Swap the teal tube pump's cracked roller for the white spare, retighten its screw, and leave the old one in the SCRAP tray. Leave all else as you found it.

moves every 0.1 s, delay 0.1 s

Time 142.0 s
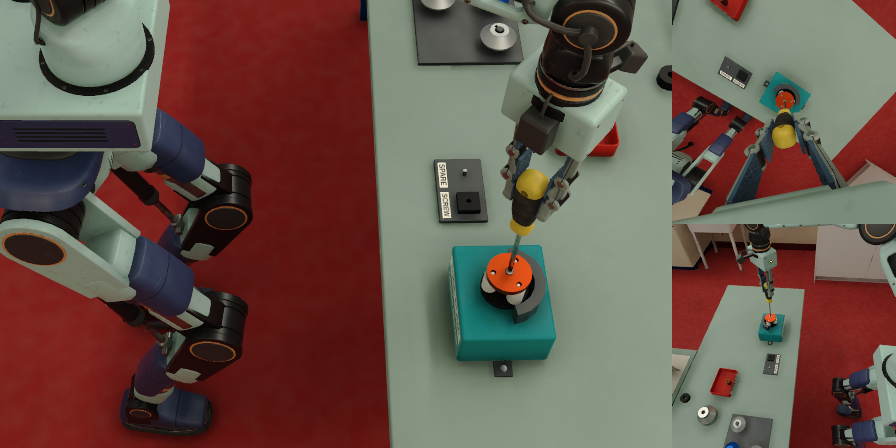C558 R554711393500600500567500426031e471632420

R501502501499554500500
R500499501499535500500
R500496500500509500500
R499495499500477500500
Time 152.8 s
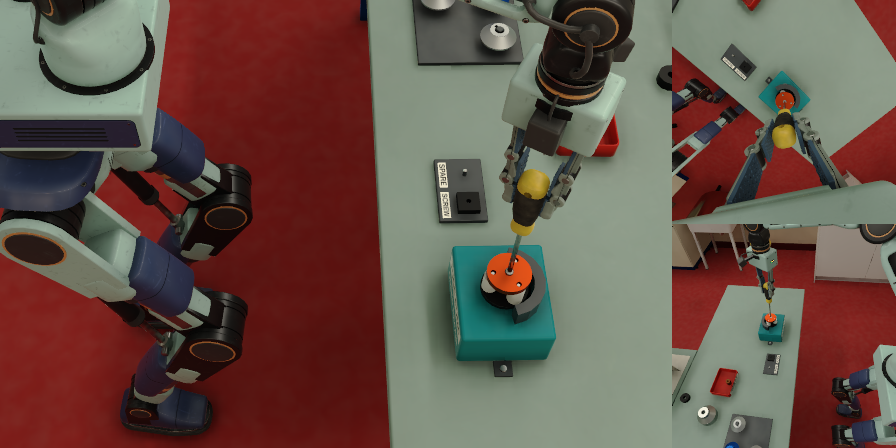C558 R554711393501600500587499451031e470632419

R498480505500483501500
R497481513499471500500
R493490523498460500500e486488504
R489500532498451501500e482486504
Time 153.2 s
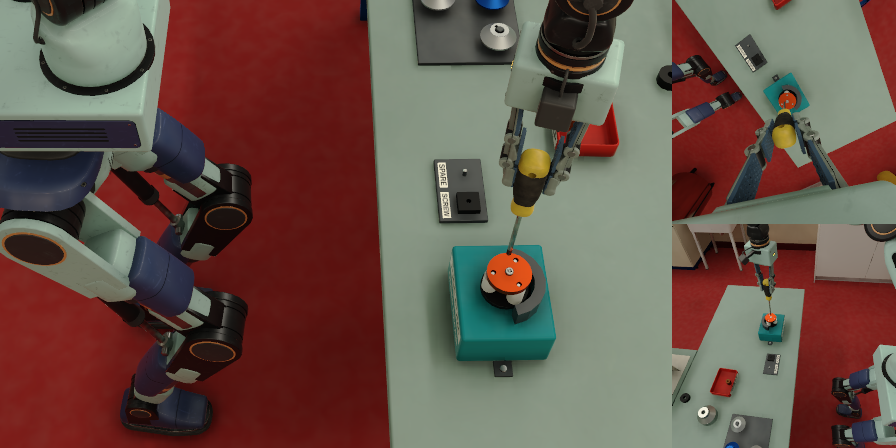C558 R552704399501600498599499490031e467628421

R487505534498448500500e479485505
R486505534498447499500e477484506
R483505533498446499500e475485504
R483505532499446499500e475487502
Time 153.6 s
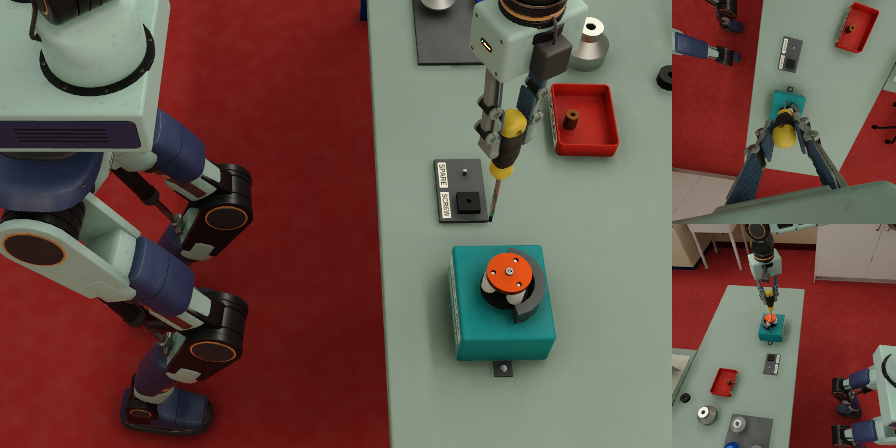C558 R546707414505600494577500564031e456621423

R483506530500446499500e475490499
R483505528500447498500e476494495
R484505525500447498500e478498490
R485505523501447498500e482503484
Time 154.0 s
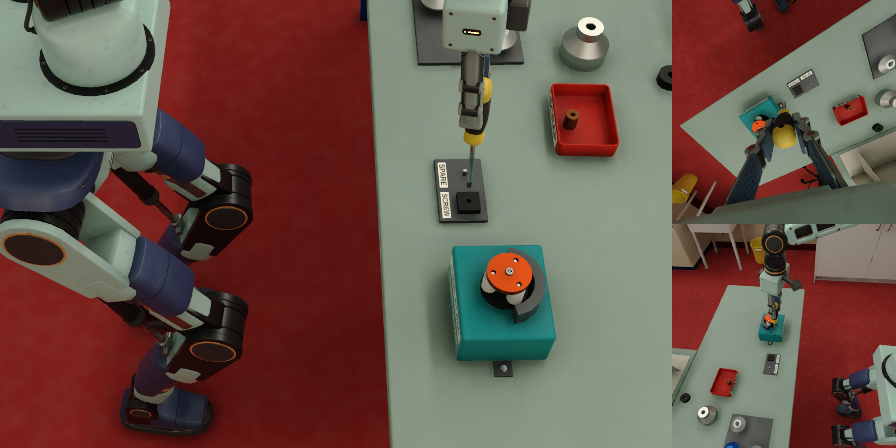C558 R540709425511599498516500599031e448618423

R488506523502446498500e487510476
R490506522502446498500e493517470
R493506521503446498500e500523466
R495506521503446498500e508528466
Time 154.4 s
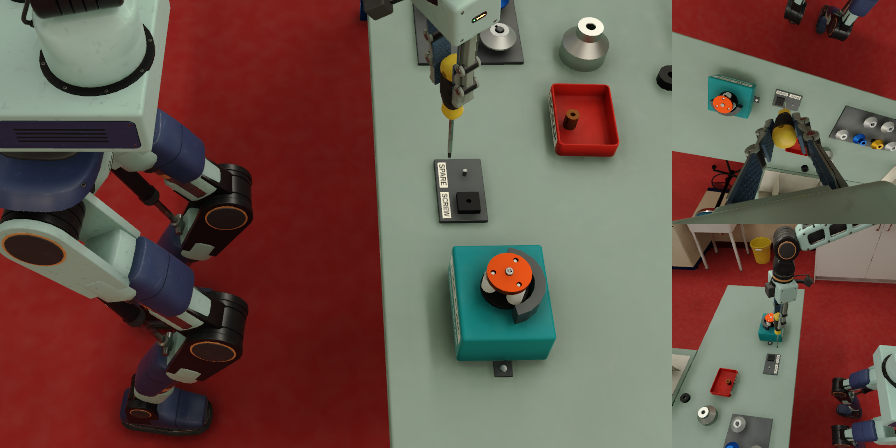C558 R534712436511599511430500572031e442625410

R498506522503447498500e518531470
R501506525504447499500e527533476
R503506528504446500500e536534483
R505506530503446500500e543534492
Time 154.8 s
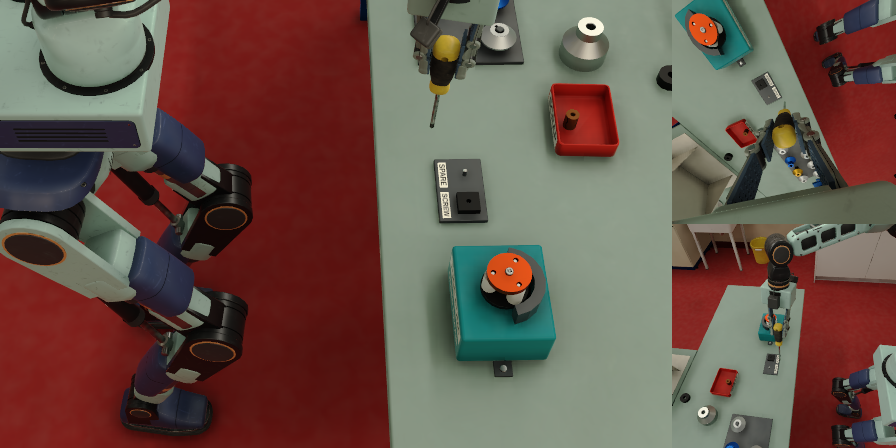C558 R534714445502598520400500510031e449635400

R505507533503446501500
R506507537503446501500
R505506540503447502500
R503506544503447502500e551523530
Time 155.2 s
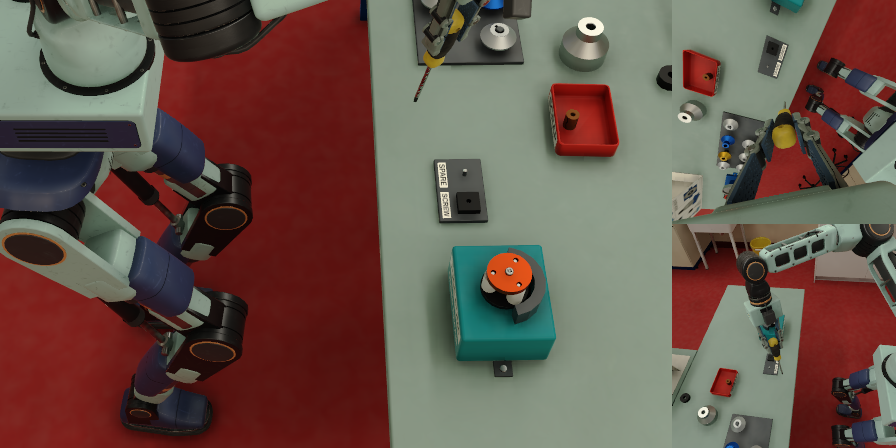C558 R536717463481597517432499427031e475651404

R502512547502448502500e549524536
R501519544501453503500e543523539
R501532534501465504500
R502542520501480504500
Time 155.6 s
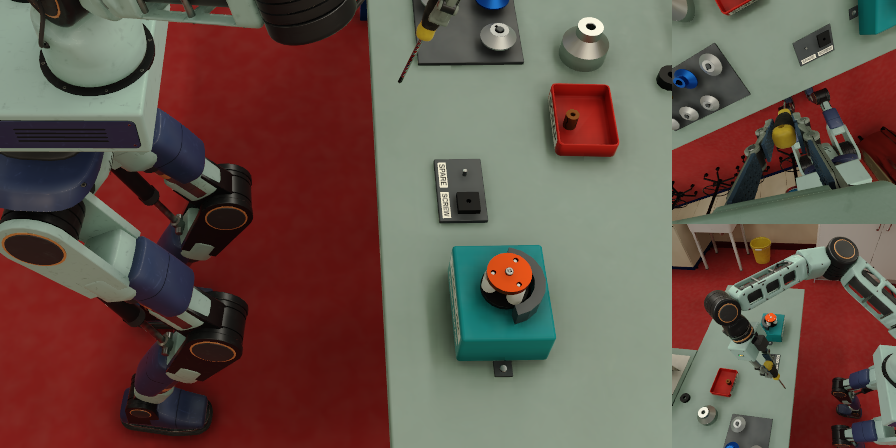C558 R537724480470595502490499401031e491659417

R503541508502491503500
R503533502501498502500
R502523500e504514499
R501515500e502510498
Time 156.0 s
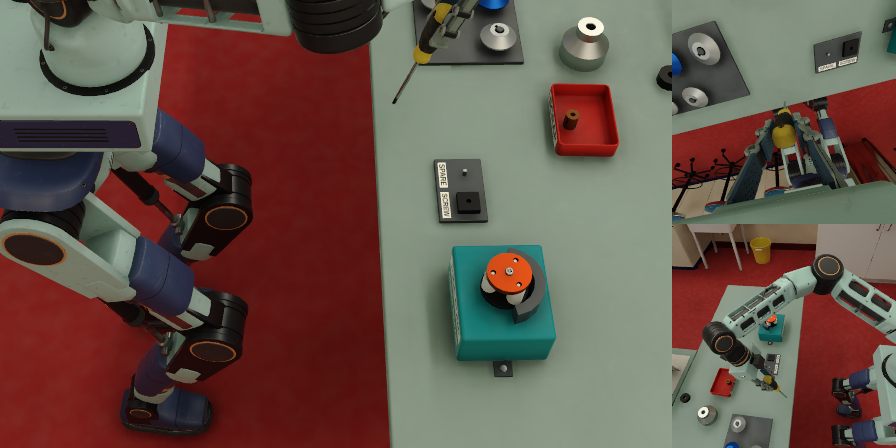C558 R538740483465594499502500400031e499668423

R505510499500500498500
R512508499500500496500
R522514499500500492500
R530521499500500488500
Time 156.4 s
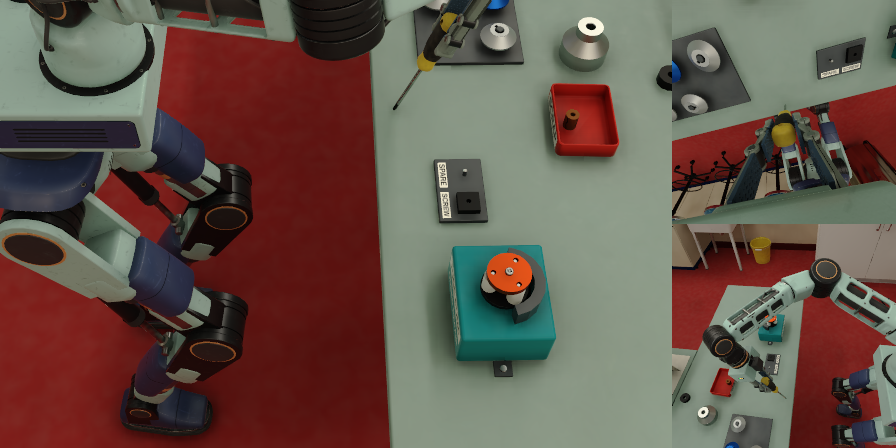C558 R541744483467594500502500400031e500671423

R532528499500500485500
R531528500501500485500e500511494
R528531501501500486500
R524533501501500487500
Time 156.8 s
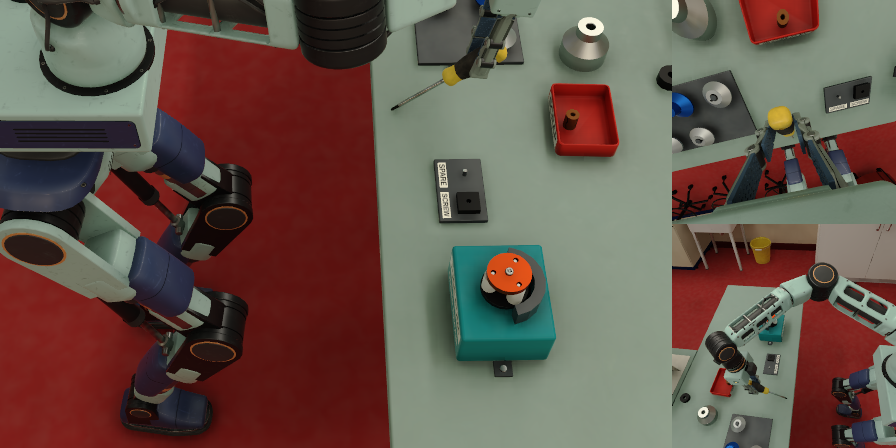C558 R556758483488599500503500400032e501676423

R519535500500500489500
R516536500500500492500e503517499
R512531500
R508524500
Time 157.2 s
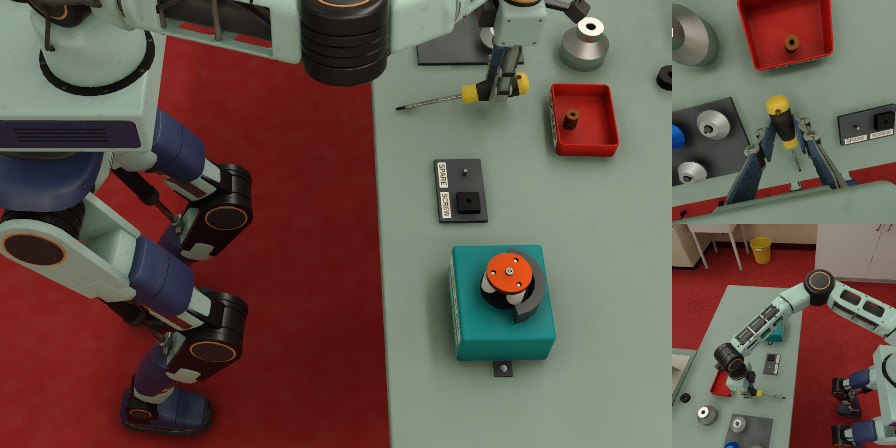C558 R563773483499600500503500400032e503683423

R504516500
R502511501
R500506500
hold
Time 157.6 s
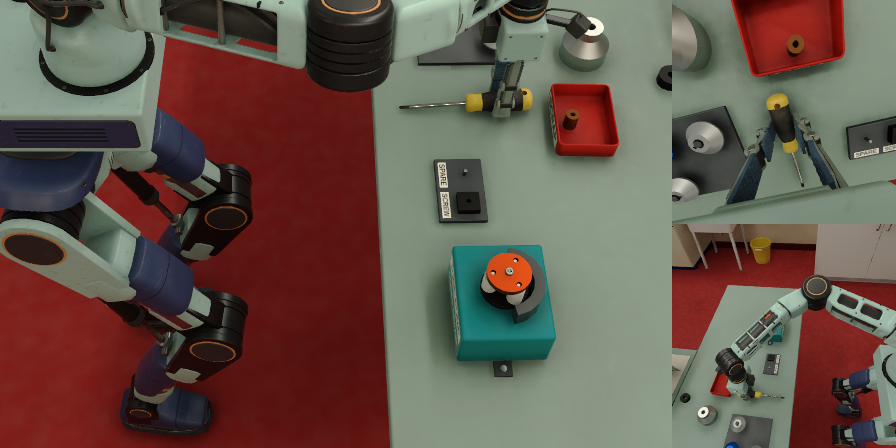C558 R564777483500600500503500400031e503685424

hold
R500504500500500500514
hold
hold
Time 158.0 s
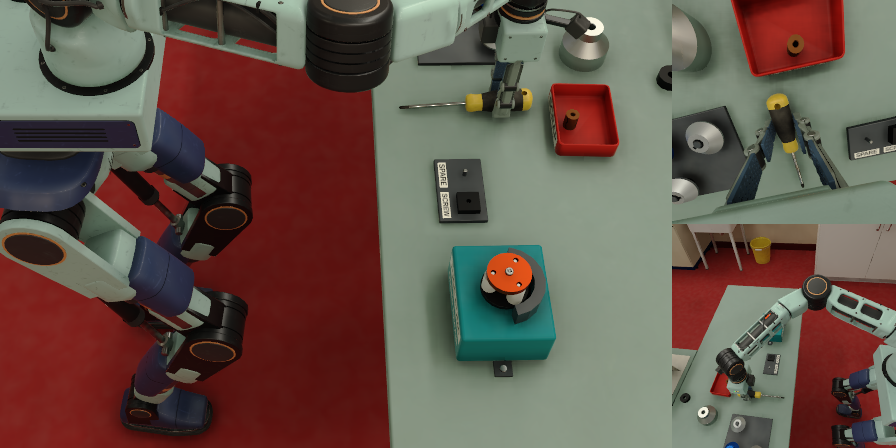C558 R564778483499600500503500400040e503686424

hold
hold
hold
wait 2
R500493500500500500504
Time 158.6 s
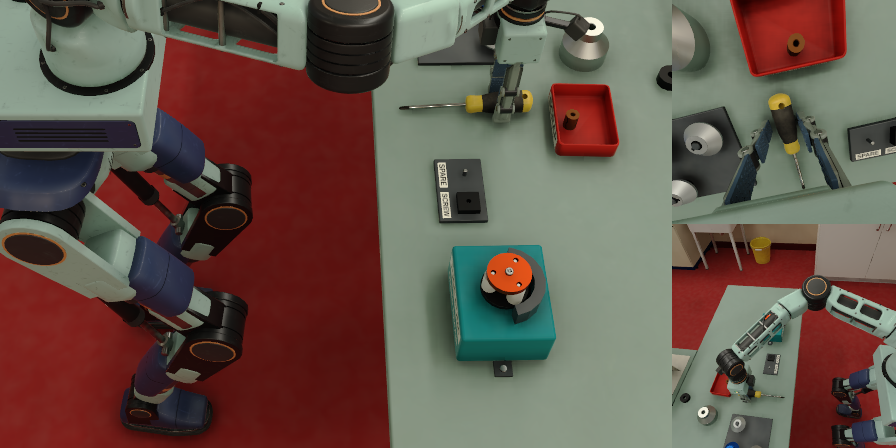C558 R564778483500600500503500400045e503685424

R499483500
R496470500e495485495
R491460499e492481491
R482457500
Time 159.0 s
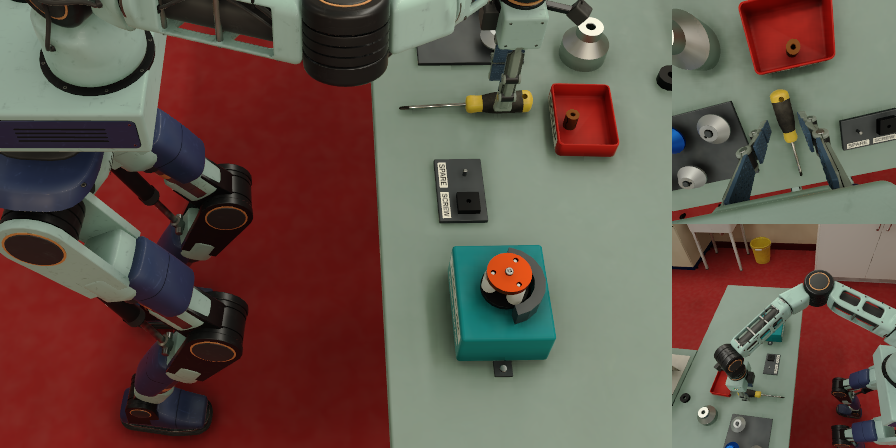C558 R563768483500600500503500400049e502681423

R474457500
R469460500e483473485
R468461499e482475485
R468462500e482475487
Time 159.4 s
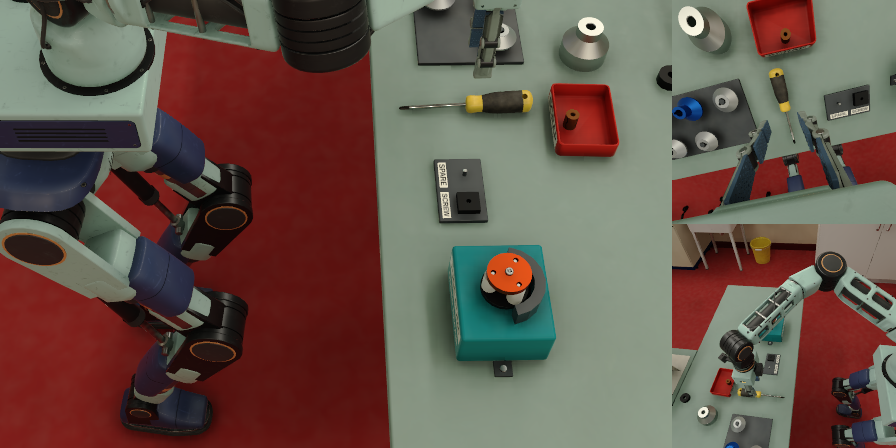C558 R550747483501600500503500400049e494667416

R470465500e483478490
R478474500
R487484499500501501500
R494493500
